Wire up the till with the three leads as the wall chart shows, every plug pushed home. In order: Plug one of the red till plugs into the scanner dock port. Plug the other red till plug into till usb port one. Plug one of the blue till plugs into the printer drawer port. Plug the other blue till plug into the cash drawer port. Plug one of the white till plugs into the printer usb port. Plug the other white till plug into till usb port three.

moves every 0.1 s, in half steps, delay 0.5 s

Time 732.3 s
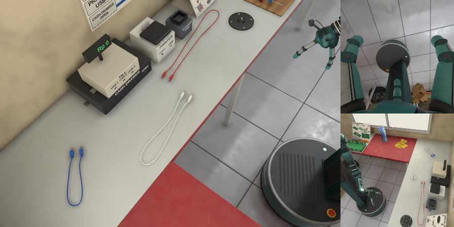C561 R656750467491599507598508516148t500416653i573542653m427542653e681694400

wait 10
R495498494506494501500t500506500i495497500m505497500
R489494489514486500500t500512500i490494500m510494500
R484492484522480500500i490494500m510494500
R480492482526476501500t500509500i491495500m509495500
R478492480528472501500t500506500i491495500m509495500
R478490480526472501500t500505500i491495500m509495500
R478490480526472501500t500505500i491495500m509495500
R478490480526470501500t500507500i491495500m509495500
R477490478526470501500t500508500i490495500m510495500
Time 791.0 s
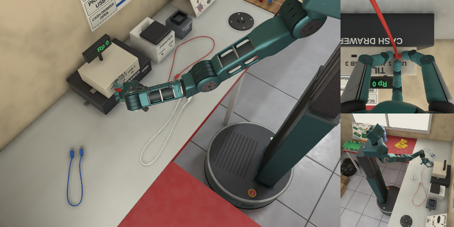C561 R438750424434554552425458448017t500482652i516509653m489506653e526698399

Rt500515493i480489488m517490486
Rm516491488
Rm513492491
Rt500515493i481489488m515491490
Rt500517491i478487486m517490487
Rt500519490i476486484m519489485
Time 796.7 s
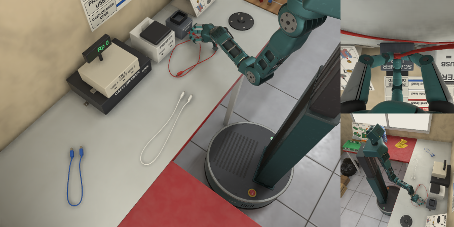C561 R522769526430545556428455447007t500484651i514508651m498501650e585732429

R498500500t501516491i482483486
R496500502t501516491i482483486
R496500504t501516491i482483486
R496500504t501517491i482483486
R494500505t501517491i482483486
Rt501518490i481481484m505497497
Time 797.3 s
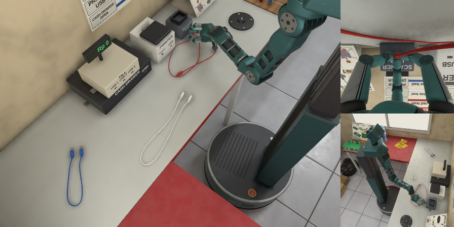C561 R521769527430546555428455447007t500484651i514508651m497502650e584732430

R494498505t501520489i478480482m507496496
Rt501522487i476479479m510494494
Rt501522486i476479479
Rt501522486i476479479m509495494
Rt501521488i477479481m508495495
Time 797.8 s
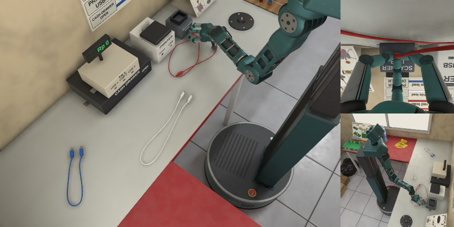C561 R520769527431546555428455447006t500484651i514508651m498501650e584731430

R494500505t501521488i477479480
R493502505t501521488i477479480
R493502505t501521488i477479480
R491502507t501521488i477479480
R489502509t501521488i477479480m507495496
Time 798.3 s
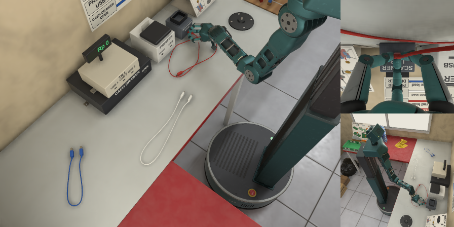C561 R520769527431546555428455447006t500485651i514508651m498501650e584731431

R487502510t501521488i477479480
R485502510t501521488i477479480
R483502512t501521488i477479480
R481502514t501521488i477479480
R479502514t501521488i477479480
Rt501521488i477479480
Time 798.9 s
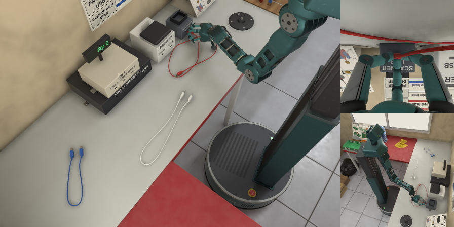C561 R520769528431546555428455447006t500484651i514508651m498501650e583731431

Rt500518490i476486484m520489483
hold
hold
R494502503m518490485
R500500500498500500500t500514493i481489489m513492490
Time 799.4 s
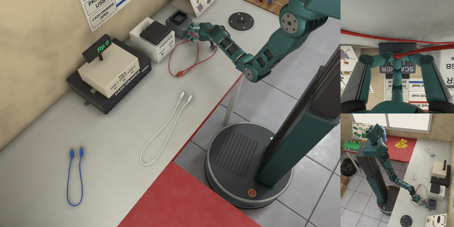C561 R519770529431546555428455447006t500485651i514508651m498501650e582731433

R500500500t500505498i493496497m504497497
Rt500499500i501500500m499500500
R500500500m498501501
Rt500499499i501501499m498501500
Rt500498499i501501499m497501500
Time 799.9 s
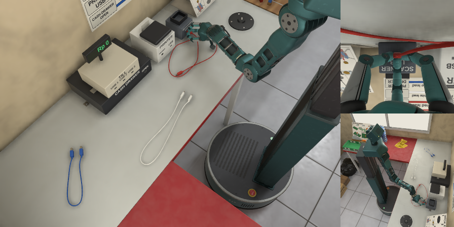C561 R519769529431546556428455447005t500484651i514508651m499500648e582731433

Rt500497500i502501500m497502500
Ri502501500
R502500498t500499500
R506496495t500500501m492504502
R509492493i500500501m488507503
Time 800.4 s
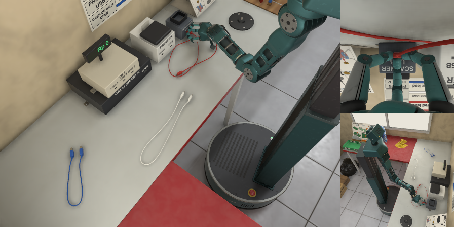C561 R519769529431546555428455447010t500482651i516509651m498501649e582731432

R517484488t500500501i500500501m488507503
R522478481
R530468477t500499500i501500500
R533466474
R522478481i501500500m499501500
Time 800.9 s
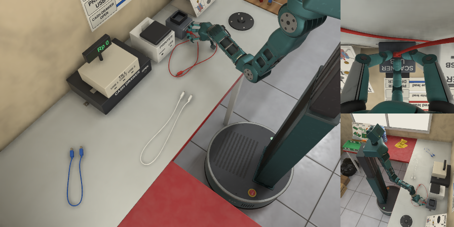C561 R519769528431546555428455447017t500479651i518510651m492504650e583731432

R507492493
hold
hold
hold
R496498486502492500500t500501500i499499500m502499500
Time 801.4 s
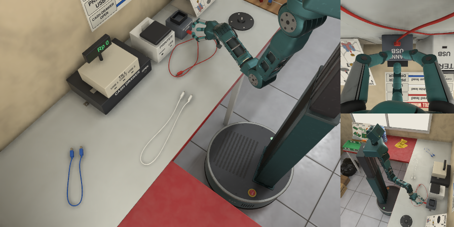C561 R526762523431546555428455447026t500479652i518511652m482510652e587732426

R493494471502480498500t500502500i497498499m503498499
R487492457500470496500t500508497i489494495m511494495
R482492450499464494500t500500501i500500501m500500501
R482492446499462494500t500506498i492496497m508495497
R482490446499462494500t500498502i504502503m495503503
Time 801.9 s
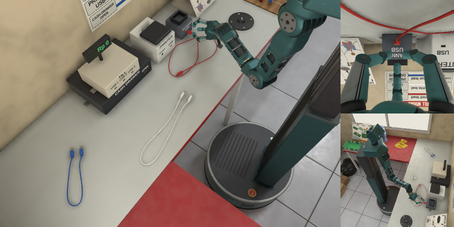C561 R526761522430546555428455447026t500478652i519511652m482511652e588733425

R482490446500462496500t500499501
R480490446500460496500m495503502
R480492446499460494500
R480490448501460494500
R480490446500460496500
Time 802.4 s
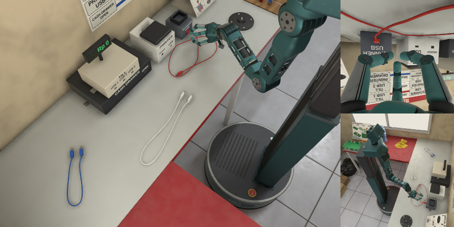C561 R522759509420550533445458428013t500484651i512507650m488507650e590733421

R480490446500462496500
R480490446499462494500
R480490446499460494500
R480492446500460496500
R480494446500462496500
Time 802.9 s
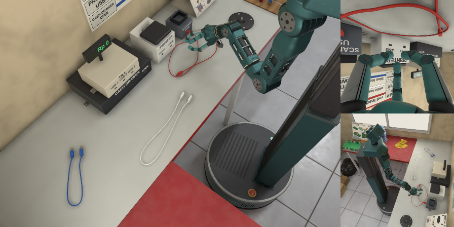C561 R517757494416554504471460413021t500481652i516509652m484509652e591733420

R478496444499462494500
R478500448499462494500
R483512460500472496500
R491522471500484498500
R496516484
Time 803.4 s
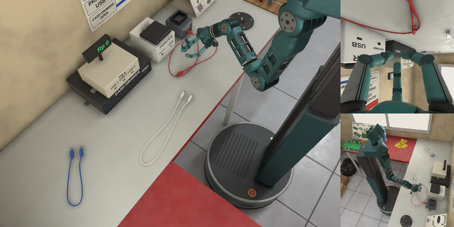C561 R511755479422558474501461408021t500481652i516509652m484509652e589733423

hold
R500502500
hold
R500502500
R498514498
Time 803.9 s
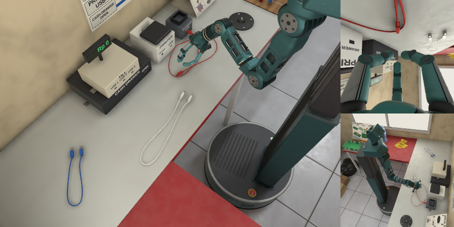C561 R507757468433560457521460411021t500481652i516509652m484509652e587733425

R496530498500498500500
R494544497
R494550497500498500500
R496554496
R498550498
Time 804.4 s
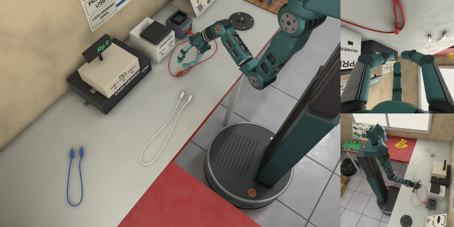C561 R507758467433560457522460411021t500481652i516509652m484509652e587733424

R500538500500500500500
R500522500
R500508502
R500504500
Rt500503500i498499500m502499500
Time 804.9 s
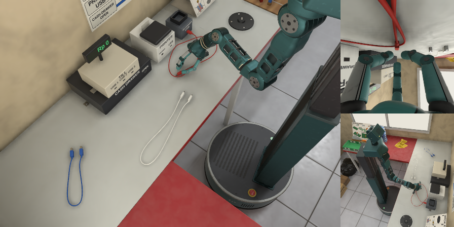C561 R506771466434560455523460411021t500481652i516509652m484509652e587733424

Rt500505500i496498500m504498500
hold
Rt500505500i497498500m504498500
Rt500501500i496498500m504498500
Ri501500500m504498500
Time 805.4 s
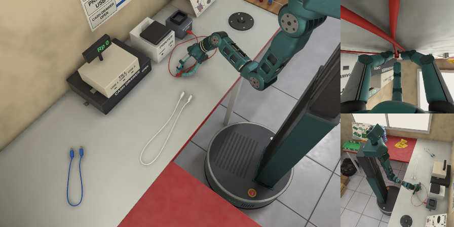C561 R506775466434560455524460412020t500481652i515509652m484509652e587733424

Rt500499499m504498500
Rm504498500
Rm504498500
Rm505497500
Rt500504498i496498498m504497497
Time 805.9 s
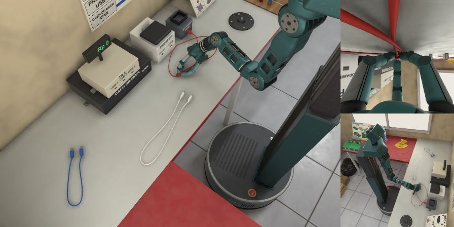C561 R506775466434560455524460411011t500486653i512507653m489506652e587733424

R500502500t500506498i493496497m507496495
hold
Rt500506498i493496497m507496495
R500504500i492496496m509495495
Rt500507497i491495495m509495494
Ri490494495m511494494
Rt500509496i489494494m512493493
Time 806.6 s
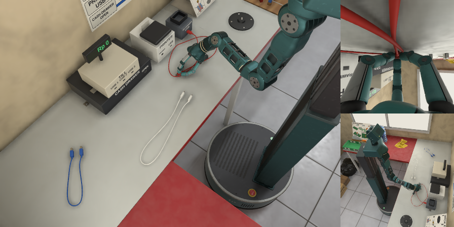C561 R506775466434560455524460411007t500486652i511506651m493504652e587733424

Rt500509495i488493493m513493492
Rt500510495i487493492m514492491
Rt500511494i486492491m515491490
hold
R500500500t500513494i484491490m517490489
R500496500t500513493i483490489m518490488
R500488500t500514492m518490487
R500480498500500500500t500515492i481489488m518490487
R491468491498502502500t500511495i486492492m511494493
R482460482494504505500
R464458470487512510500
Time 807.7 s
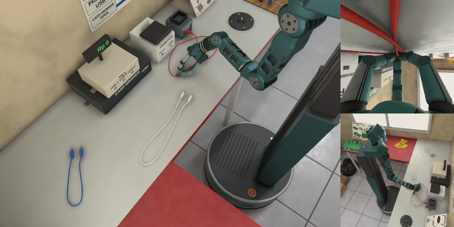C561 R506775466434560455524460412004t500487652i510506651m494503652e587733424

R452460463479518514500
R447464460474520515500
R451468459470520516500
R453472459469520514500
R455474461469520514500
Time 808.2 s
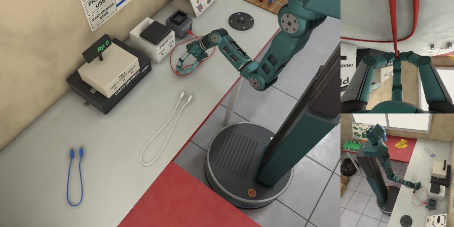C561 R503767464431557455522458412002t500487652i511506652m497501650e588733423

R458474463467518512500
R459476462467518512500
R460478464467518512500
R462480464467518510500
R464480466465516508500
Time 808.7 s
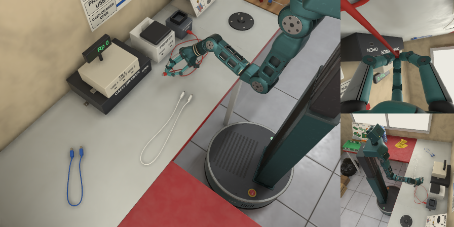C561 R489758453417537458513439422002t500487652i511506652m497501650e588733420

R466482468465516508500
R466482470467516508500
R469484471466516506500
R469486471464514506500
R471488473464514506500
